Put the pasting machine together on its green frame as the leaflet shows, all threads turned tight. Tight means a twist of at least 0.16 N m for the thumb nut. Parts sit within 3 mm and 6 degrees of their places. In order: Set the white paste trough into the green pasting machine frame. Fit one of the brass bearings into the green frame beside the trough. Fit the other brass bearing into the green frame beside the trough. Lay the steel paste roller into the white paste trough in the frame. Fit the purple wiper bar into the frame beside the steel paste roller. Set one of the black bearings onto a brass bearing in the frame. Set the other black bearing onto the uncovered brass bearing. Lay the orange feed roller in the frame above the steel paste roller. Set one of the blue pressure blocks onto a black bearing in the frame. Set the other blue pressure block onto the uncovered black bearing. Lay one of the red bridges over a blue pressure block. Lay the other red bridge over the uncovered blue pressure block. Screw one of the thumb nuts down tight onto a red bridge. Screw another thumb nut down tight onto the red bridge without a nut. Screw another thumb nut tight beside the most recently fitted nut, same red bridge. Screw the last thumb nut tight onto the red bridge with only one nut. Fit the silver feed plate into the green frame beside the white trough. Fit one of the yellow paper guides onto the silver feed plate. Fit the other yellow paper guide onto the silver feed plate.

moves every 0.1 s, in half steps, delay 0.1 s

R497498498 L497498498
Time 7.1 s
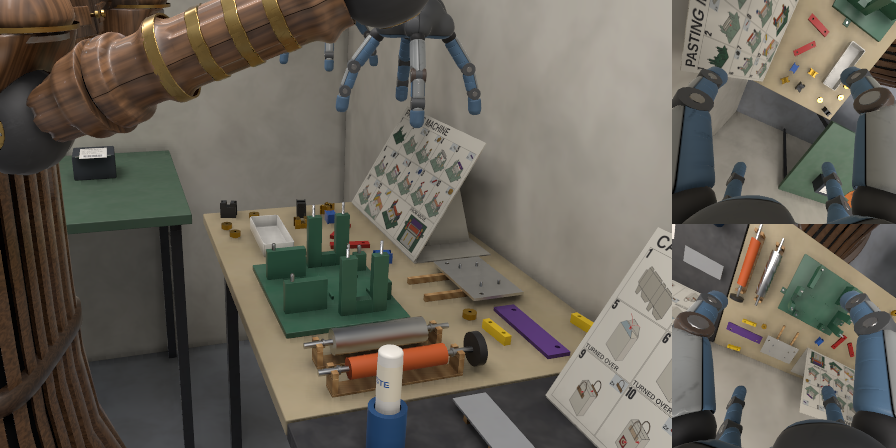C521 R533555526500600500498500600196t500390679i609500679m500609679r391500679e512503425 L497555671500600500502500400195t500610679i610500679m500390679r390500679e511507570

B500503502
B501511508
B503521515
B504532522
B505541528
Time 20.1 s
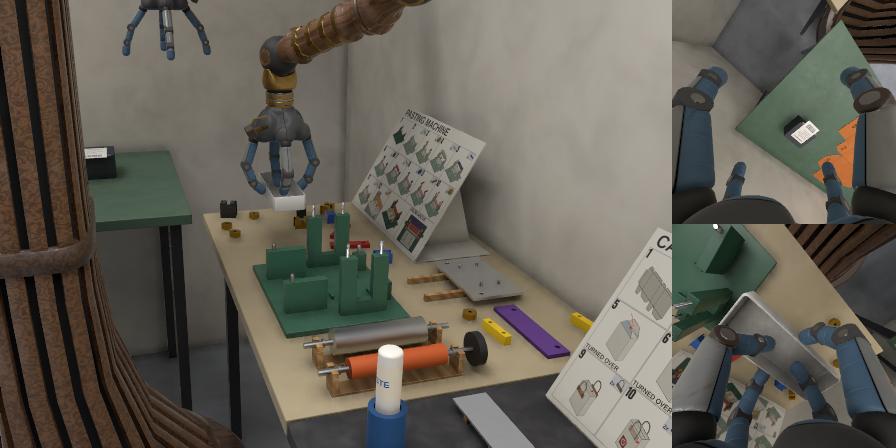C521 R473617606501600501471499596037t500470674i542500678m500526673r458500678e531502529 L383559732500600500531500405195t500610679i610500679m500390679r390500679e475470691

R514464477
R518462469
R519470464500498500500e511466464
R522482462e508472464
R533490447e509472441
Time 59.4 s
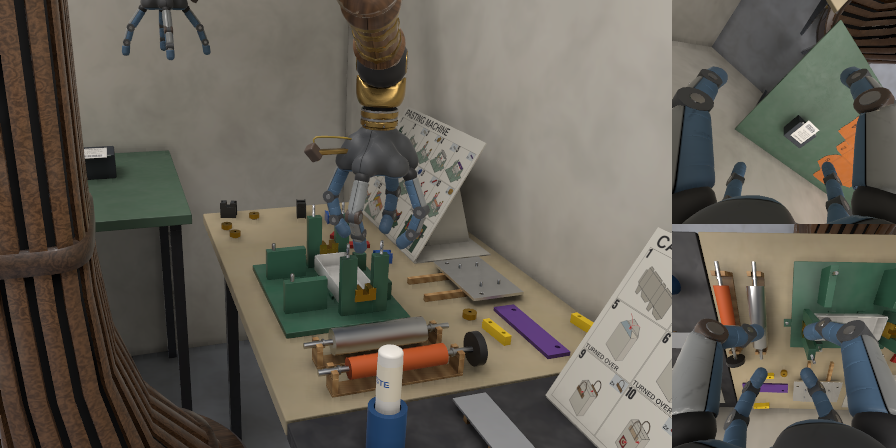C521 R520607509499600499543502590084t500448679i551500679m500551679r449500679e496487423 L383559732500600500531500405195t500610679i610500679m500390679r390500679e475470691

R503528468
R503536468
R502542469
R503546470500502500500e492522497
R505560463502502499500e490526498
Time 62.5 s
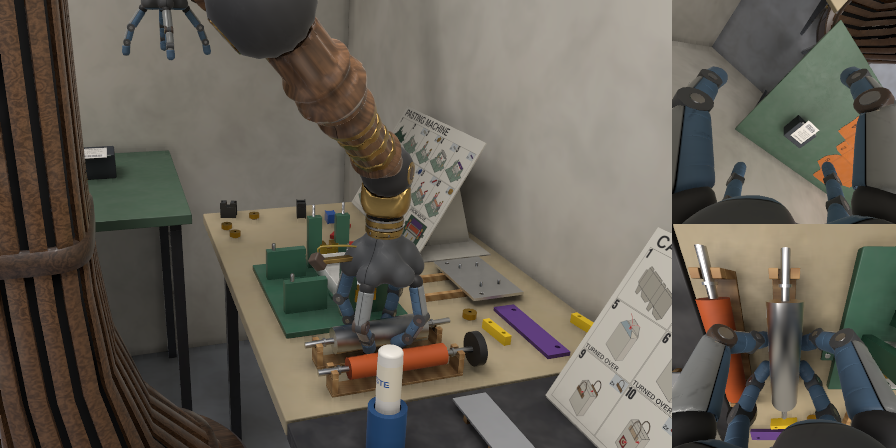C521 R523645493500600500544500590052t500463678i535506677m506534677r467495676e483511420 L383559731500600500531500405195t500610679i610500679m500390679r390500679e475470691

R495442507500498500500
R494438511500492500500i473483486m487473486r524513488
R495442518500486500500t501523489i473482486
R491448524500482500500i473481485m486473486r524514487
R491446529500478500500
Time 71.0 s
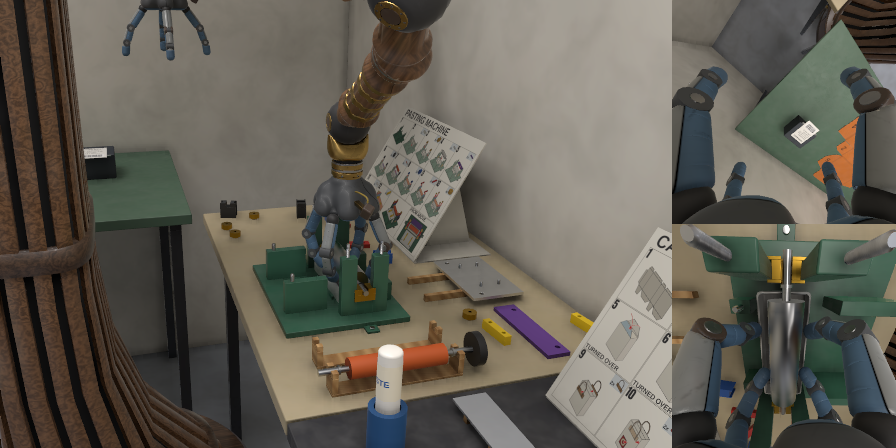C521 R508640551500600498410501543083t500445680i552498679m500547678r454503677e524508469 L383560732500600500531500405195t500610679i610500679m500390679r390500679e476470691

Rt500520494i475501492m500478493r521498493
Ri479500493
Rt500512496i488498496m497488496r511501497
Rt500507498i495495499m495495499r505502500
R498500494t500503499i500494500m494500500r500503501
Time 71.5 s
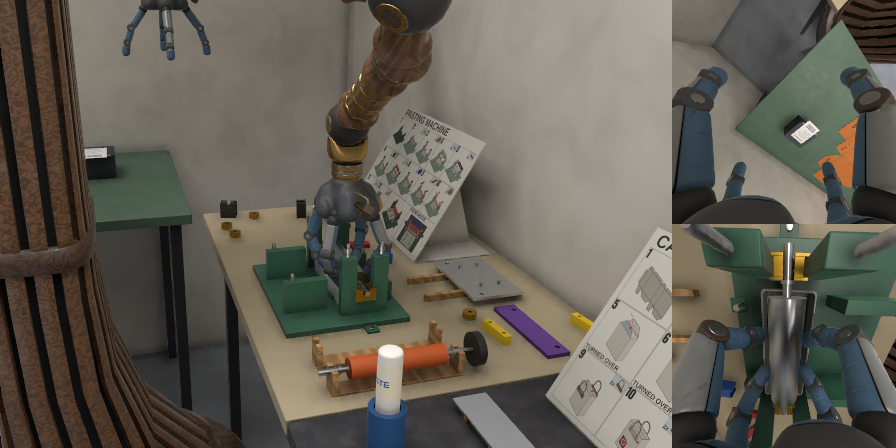C521 R509640551501600498409502542066t500453678i540503676m503539675r462499675e524509469 L383560732500600500531500405195t500610679i610500679m500390679r390500679e475470691

R498492494t500501499i503493501m494503501r497504502
R498474494t500500499i504494501m494504501r496504502
R499450496t500499500i503499501m499503501r498501501
R512428492t500498501i502501501m501503501r499500500
R528416486t500496502i505502501m502506502r495499501
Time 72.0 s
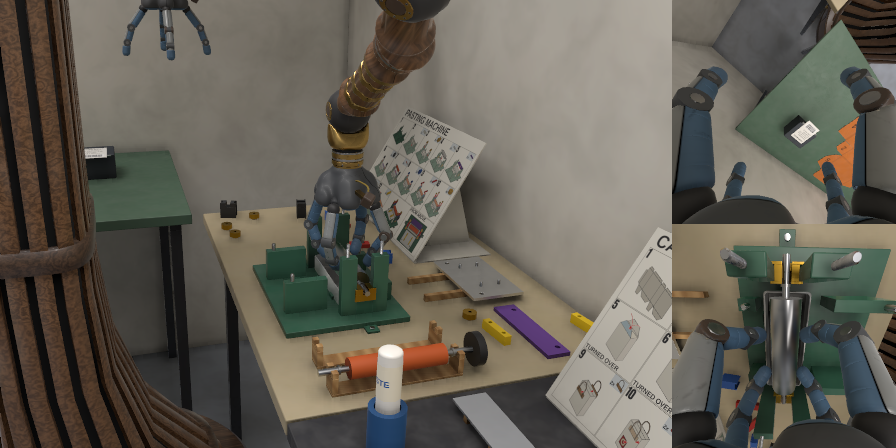C521 R509634551501600498410502543070t500453677i545498677m498543677r457501678e524505468 L383559732500600500531500405195t500610679i610500679m500390679r390500679e475470691

R541414480t500495501i507500501m501508501r492499501
R548418476t500496501i506500501m500507501r492500501
R547436477
R538460483501502502500t500499500
R536474484i501500500r499500500
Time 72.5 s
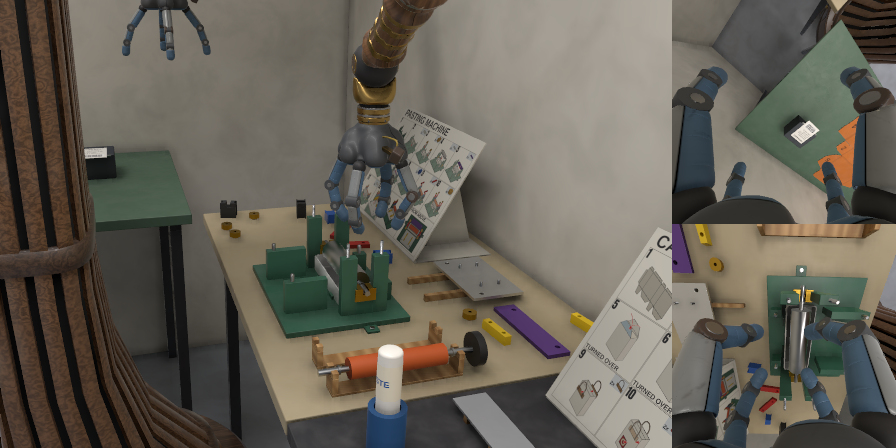C521 R521612546501600498410502543085t500448679i552500679m500552679r448500679e525485460 L383559732500600500531500405195t500610679i610500679m500390679r390500679e475470691

R538478483e499468493
R535482482
R534488484
R532496485
R531504484
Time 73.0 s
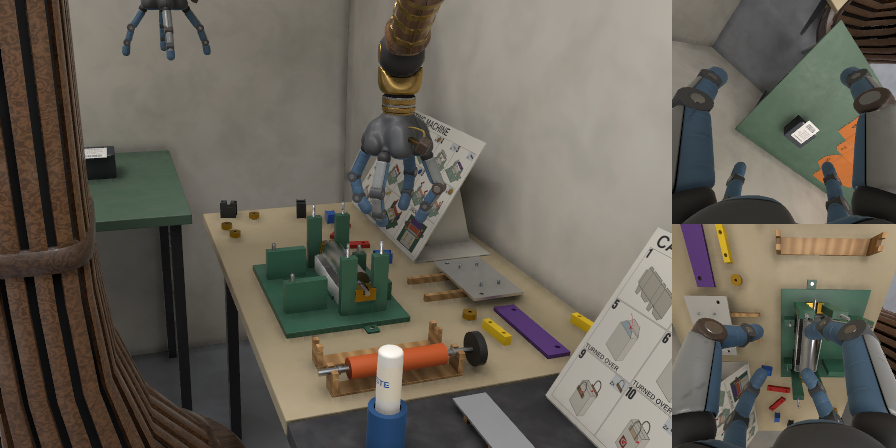C521 R531607541500600498410501544085t500447679i553500679m500552679r447500679e524478457 L383559732500600500531500405195t500610679i610500679m500390679r390500679e475470691

R532512485
R536518484
R538520483
R537520481
R548528476
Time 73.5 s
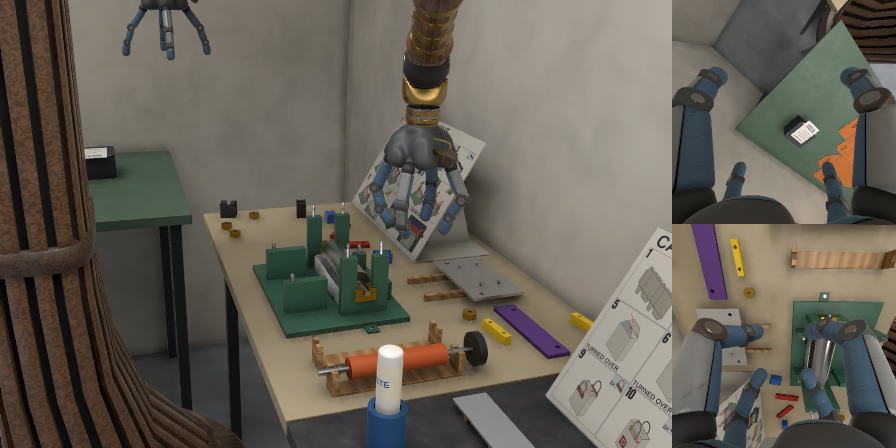C521 R542612537500600498410501544085t500447679i553500679m500552679r447500679e523479455 L383559732500600500531500405195t500610679i610500679m500390679r390500679e475470691

R567538470e502526509
R579546465502502499500e502530509
R583548464
R583548464
R583546464502500499500
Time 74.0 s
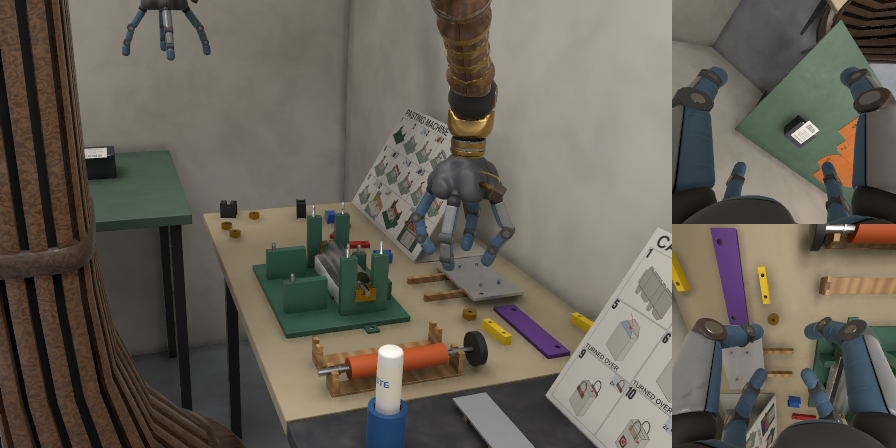C521 R562624528500600499410500544085t500447679i553500679m500552679r447500679e523487456 L383559732500600500531500405195t500610679i610500679m500390679r390500679e475471691

R580548464e503550524
R580548464e505552533
R580548464e503558537
R577546467500502497500e503562543
R558542475e502554541
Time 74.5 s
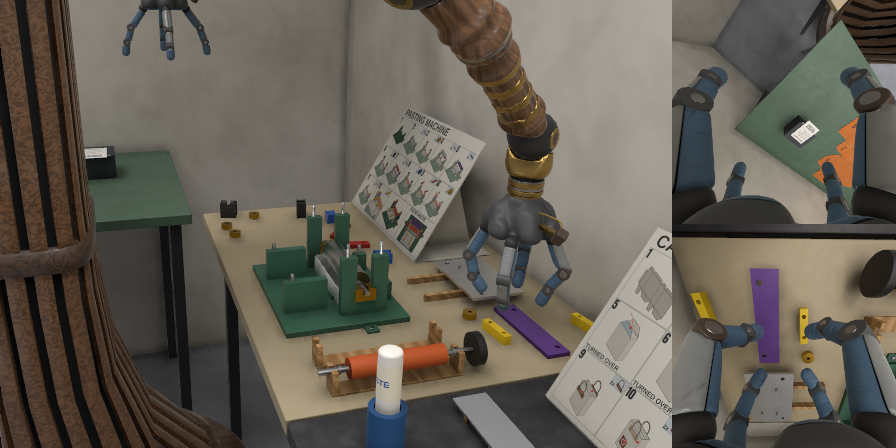C521 R585638518499600500410499544085t500447679i553500679m500552679r447500679e524501463 L383559732500600500531500405195t500610679i610500679m500390679r390500679e475470691

R534536484e501544534
R515522492e500528524
hold
hold
hold
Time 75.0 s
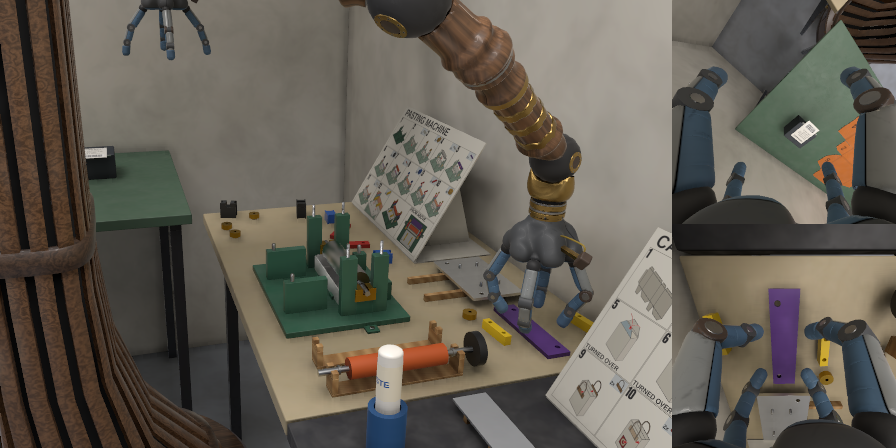C521 R592644515500600500411500545085t500447679i553500679m500552679r447500679e523510469 L383559732500600500531500405195t500610679i610500679m500390679r390500679e475470691

R499514498
R500532500t500503500i497500500m500497500r503500500
R498534501t500508500i491500500m500492500r508500500
R497524500t500512500i488500500m500488500r512500500
R496512498t500512500i488500500m500488500r512500500
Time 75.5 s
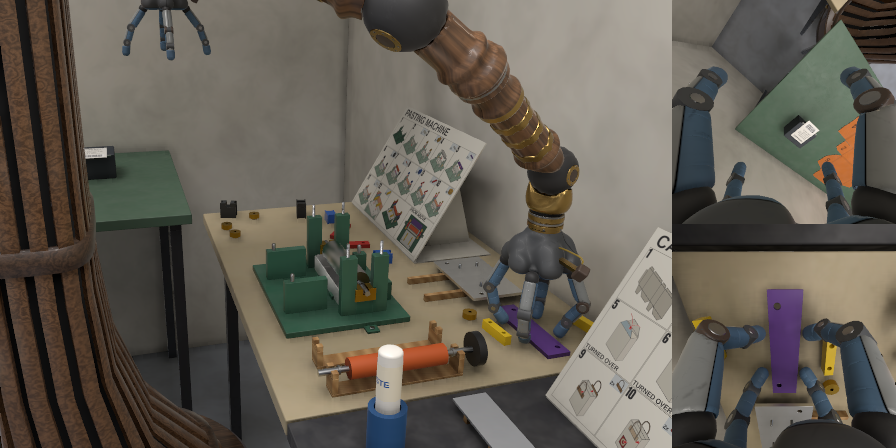C521 R593651515500600500411500545075t500453679i547500679m500547679r452500679e523514472 L383559732500600500531500405195t500610679i610500679m500390679r390500679e475470691

Rt500512500i488500500m500488500r512500500
Rt500501500i498500500m500499500r501500500
Rt500503497i494500497m500494497r504500497
Rt500504497i492499496m500492496r506501496
hold
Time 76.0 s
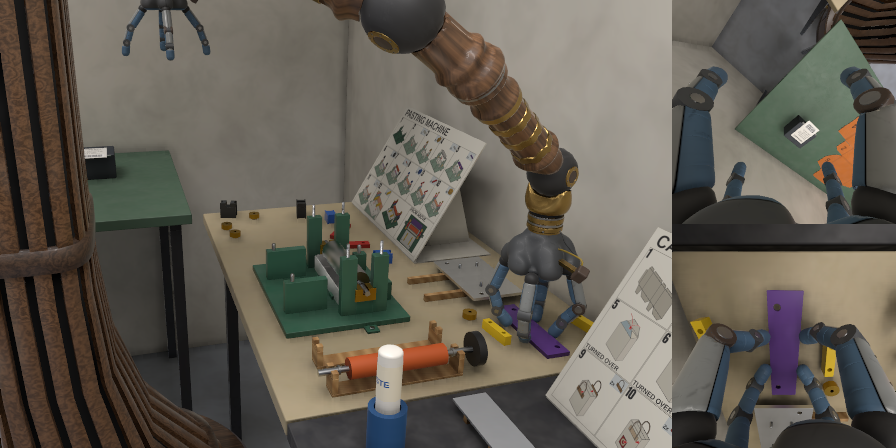C521 R592651515500600500411500545062t500460679i542500679m500541679r459499678e522515472 L383560732500600500531500405195t500610679i610500679m500390679r390500679e475470691

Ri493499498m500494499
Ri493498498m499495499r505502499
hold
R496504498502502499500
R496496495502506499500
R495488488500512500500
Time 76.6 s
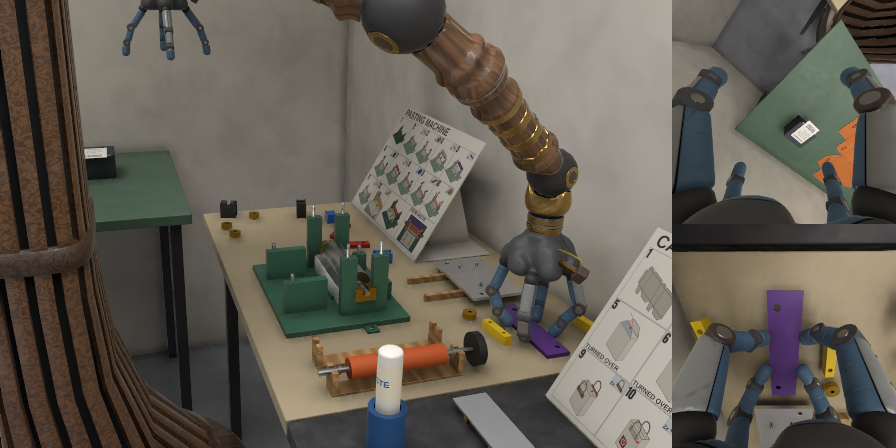C521 R593651515500600500411500545061t500460678i541501678m501540678r460499678e522515472 L383559732500600500531500405195t500610679i610500679m500390679r390500679e475470691

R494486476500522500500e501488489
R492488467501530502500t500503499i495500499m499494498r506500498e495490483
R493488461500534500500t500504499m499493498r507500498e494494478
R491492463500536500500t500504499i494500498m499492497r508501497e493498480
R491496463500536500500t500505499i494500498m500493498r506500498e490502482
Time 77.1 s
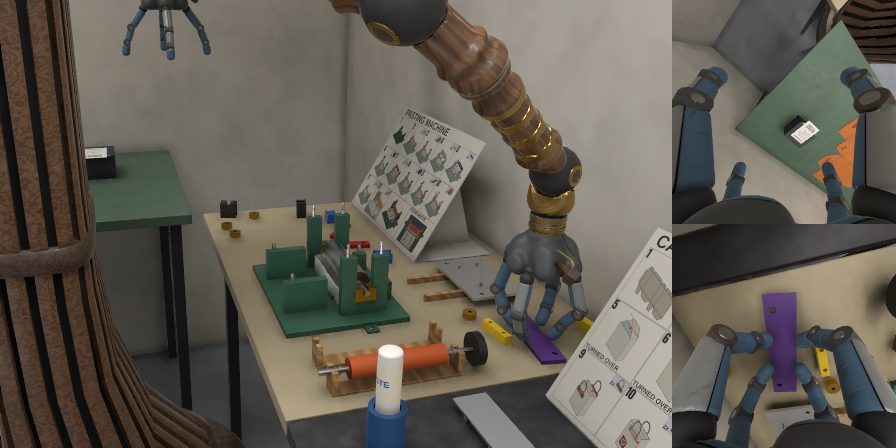C521 R591648509500600500423500564050t500465677i534500677m500534677r466500676e521512466 L383559732500600500531500405195t500610679i610500679m500390679r390500679e475470691

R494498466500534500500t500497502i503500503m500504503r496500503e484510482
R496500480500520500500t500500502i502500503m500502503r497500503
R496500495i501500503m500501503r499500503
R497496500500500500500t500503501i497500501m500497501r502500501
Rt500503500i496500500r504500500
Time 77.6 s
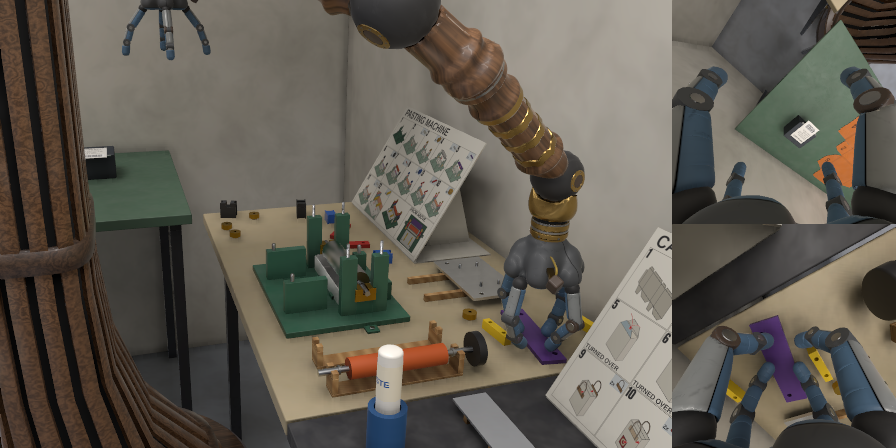C521 R590648502500600500440500580047t500467678i534500679m500533679r466500678e519512461 L383559732500600500531500405195t500610679i610500679m500390679r390500679e475470691

R497498500t500502499i496500498m500496498r503500498
Rt500499500i501500500m500502500r499500500
R498492501500498500500t500492500i508500500m500508500r492500500
R500482503500496500500t500487501i514500501m500514501r487500501
R500480506500492500500t500484500i517500500m500517500r483500500
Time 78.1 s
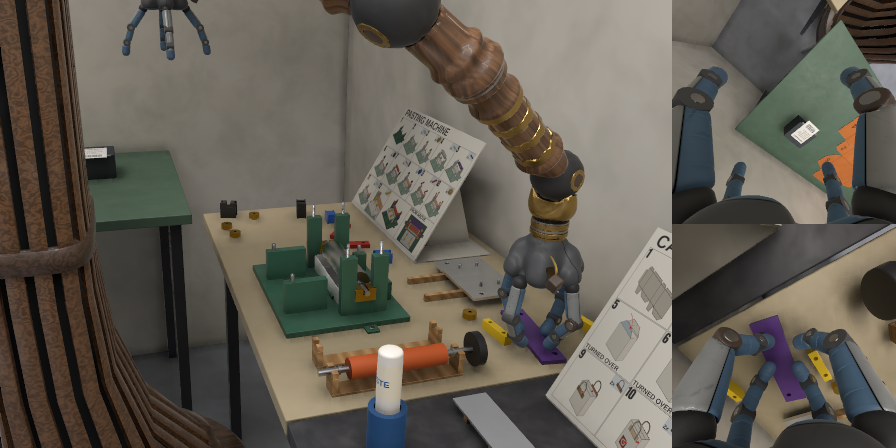C521 R590647502500600500440500580047t500466678i532500679m500533678r467500678e519512460 L383559732500600500531500405195t500610679i610500679m500390679r390500679e475470691

R501488510500488500500t500488500i514500500m500514500r487500500
R501496513500486500500t500493500
R501498510500488500500
R499498508500488500500
R501498510500488500500
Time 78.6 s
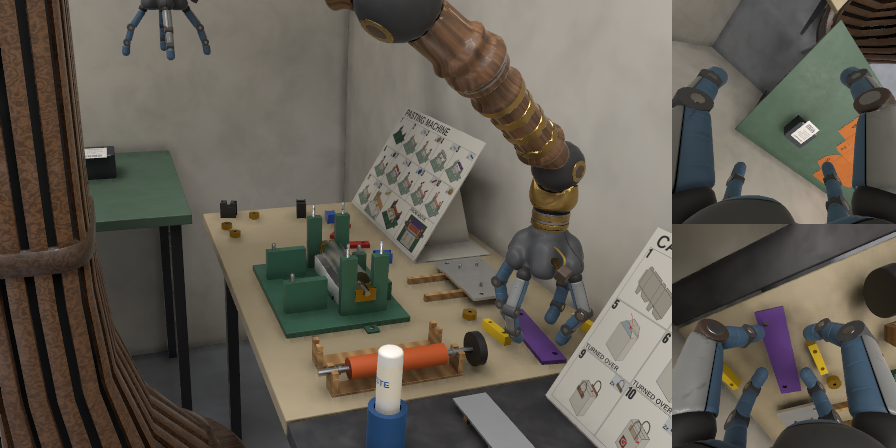C521 R591645504500600500433500574081t500450679i550500679m500550679r450500678e519511461 L383559732500600500531500405195t500610679i610500679m500390679r390500679e475470691

R501498510500488500500r499500501
R501498510500490500500
R501498510500490500500
R501500510500488500500
R499502508500488500500
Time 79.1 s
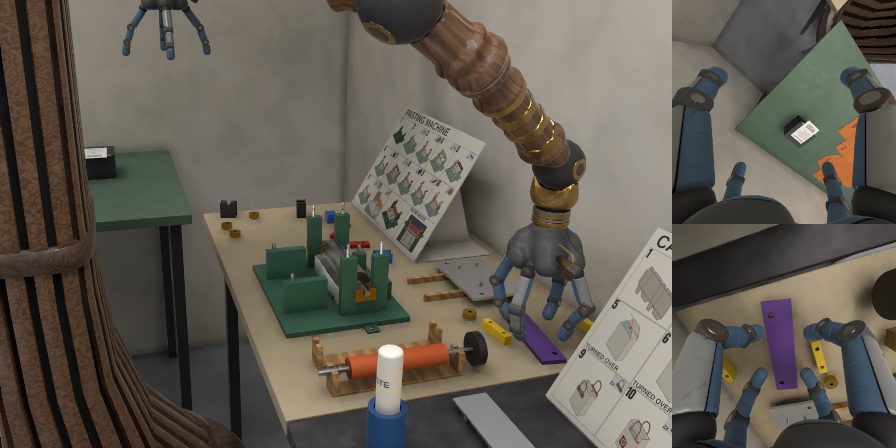C521 R592645507500600500425500566082t500449679i551500679m500551679r449500679e520511463 L383559732500600500531500405195t500610679i610500679m500390679r390500679e475470691

R499504508500488500500e507504520
R500510506499492498500
R500516503t500501500i499500500r502500500
R497520503502498499500t500507500i494500500m500494500r507500500
R497520500t500512500i488500500m500489500r513500500
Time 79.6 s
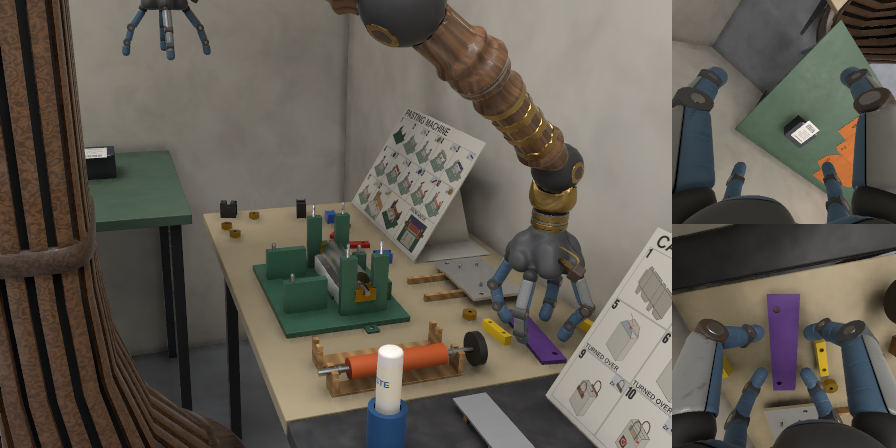C521 R592647509500600499419500559082t500449679i551500679m500551679r449500679e521513467 L383559732500600500531500405195t500610679i610500679m500390679r390500679e475470691

R497514497500500500500t500512500i488500500m500489500r513500500
Rt500512500i488500500m500488500r513500499
Rt500501499i498499499m500499499r502500499
Rt500503497i494499497m499495497r505501497
Rt500504497i492498496m499493497r506502497
